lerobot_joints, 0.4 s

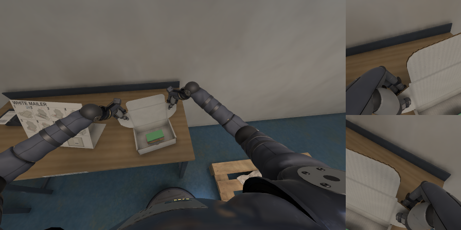R joints 41 26 -40 90 45 -68 36, 606 -90 986, -12 36 -92, 99 15 -7, 0, tips 15 40 124, 20 53 126, 4 53 124, -13 51 122, -28 51 109. L joints 52 49 -66 104 45 -56 71, 571 165 988, -2 -38 -93, -99 -12 7, 0, tips 16 -40 124, 21 -52 125, 4 -52 125, -12 -50 122, -28 -50 110. Torso joints 815. Base. Head -12 52. Camera 124 -15 1520, 61 -12 -78, -20 -98 0
{"right_j1.pos": 40.6, "right_j2.pos": 26.1, "right_j3.pos": -40.0, "right_j4.pos": 89.6, "right_j5.pos": 45.0, "right_j6.pos": -67.7, "right_j7.pos": 36.2, "right_grip.pos": 0, "right_thumb_x.pos": 15.4, "right_thumb_y.pos": 39.7, "right_thumb_z.pos": 124.5, "right_index_x.pos": 20.5, "right_index_y.pos": 52.8, "right_index_z.pos": 125.8, "right_middle_x.pos": 4.0, "right_middle_y.pos": 52.9, "right_middle_z.pos": 124.4, "right_ring_x.pos": -13.4, "right_ring_y.pos": 50.9, "right_ring_z.pos": 122.2, "right_little_x.pos": -27.5, "right_little_y.pos": 50.7, "right_little_z.pos": 109.5, "left_j1.pos": 51.7, "left_j2.pos": 49.5, "left_j3.pos": -65.7, "left_j4.pos": 104.2, "left_j5.pos": 44.9, "left_j6.pos": -56.4, "left_j7.pos": 71.0, "left_grip.pos": 0, "left_thumb_x.pos": 16.0, "left_thumb_y.pos": -39.7, "left_thumb_z.pos": 123.7, "left_index_x.pos": 21.4, "left_index_y.pos": -52.4, "left_index_z.pos": 124.7, "left_middle_x.pos": 4.4, "left_middle_y.pos": -51.6, "left_middle_z.pos": 125.1, "left_ring_x.pos": -12.4, "left_ring_y.pos": -49.9, "left_ring_z.pos": 121.8, "left_little_x.pos": -27.8, "left_little_y.pos": -50.2, "left_little_z.pos": 109.5, "t1.pos": 815.2, "forward.pos": 0.0, "left.pos": 0.0, "turn_left.pos": 0.0, "pan.pos": -11.6, "tilt.pos": 51.7}

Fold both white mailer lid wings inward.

{"right_j1.pos": 39.3, "right_j2.pos": 25.5, "right_j3.pos": -39.6, "right_j4.pos": 91.9, "right_j5.pos": 39.7, "right_j6.pos": -69.8, "right_j7.pos": 44.4, "right_grip.pos": 0, "right_thumb_x.pos": 18.2, "right_thumb_y.pos": 68.5, "right_thumb_z.pos": 110.1, "right_index_x.pos": 19.5, "right_index_y.pos": 34.8, "right_index_z.pos": 117.8, "right_middle_x.pos": 5.0, "right_middle_y.pos": 45.9, "right_middle_z.pos": 121.4, "right_ring_x.pos": -12.4, "right_ring_y.pos": 45.9, "right_ring_z.pos": 120.2, "right_little_x.pos": -27.5, "right_little_y.pos": 49.4, "right_little_z.pos": 109.4, "left_j1.pos": 50.5, "left_j2.pos": 48.7, "left_j3.pos": -64.7, "left_j4.pos": 105.8, "left_j5.pos": 40.5, "left_j6.pos": -60.4, "left_j7.pos": 78.8, "left_grip.pos": 0, "left_thumb_x.pos": 19.3, "left_thumb_y.pos": -66.9, "left_thumb_z.pos": 110.3, "left_index_x.pos": 20.0, "left_index_y.pos": -39.7, "left_index_z.pos": 119.0, "left_middle_x.pos": 4.8, "left_middle_y.pos": -43.7, "left_middle_z.pos": 121.3, "left_ring_x.pos": -12.4, "left_ring_y.pos": -46.9, "left_ring_z.pos": 120.5, "left_little_x.pos": -27.9, "left_little_y.pos": -50.3, "left_little_z.pos": 109.5, "t1.pos": 815.2, "forward.pos": 0.0, "left.pos": 0.0, "turn_left.pos": 0.0, "pan.pos": -11.6, "tilt.pos": 51.7}
